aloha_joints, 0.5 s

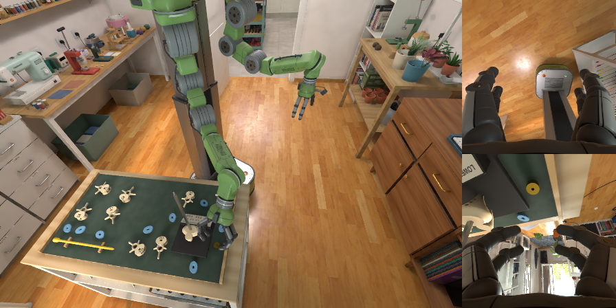R joints 31 2 42 44 -12 -75 -10, 495 -587 112, 10 -63 -77, 99 16 0, 52, tips 18 -34 134, 18 34 133, -18 34 133, -18 -34 133. L joints 0 -26 82 53 54 -141 145, 469 195 221, 0 0 -100, 0 -100 0, 126, tips 18 74 147, 18 -74 147, -18 -74 147, -18 74 147. Torso joints 774. Base. Camera 752 -753 877, -45 53 -72, 80 60 -6
[-0.005, -0.451, 1.436, 0.922, 0.948, -2.453, 2.523, 1.00, 0.018, 0.074, 0.147, 0.018, -0.074, 0.147, -0.018, -0.074, 0.147, -0.018, 0.074, 0.147, 0.536, 0.034, 0.725, 0.771, -0.212, -1.314, -0.175, 0.41, 0.018, -0.034, 0.134, 0.018, 0.034, 0.133, -0.018, 0.034, 0.133, -0.018, -0.034, 0.133, 0.774, 0.000, 0.000, 0.000]

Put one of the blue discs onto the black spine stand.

[-0.005, -0.451, 1.437, 0.922, 0.948, -2.454, 2.524, 1.00, 0.018, 0.074, 0.147, 0.018, -0.074, 0.147, -0.018, -0.074, 0.147, -0.018, 0.074, 0.147, 0.576, 0.159, 0.617, 0.664, -0.277, -1.263, -0.081, 0.41, 0.018, -0.034, 0.134, 0.018, 0.034, 0.133, -0.018, 0.034, 0.133, -0.018, -0.034, 0.133, 0.774, 0.000, 0.000, 0.000]
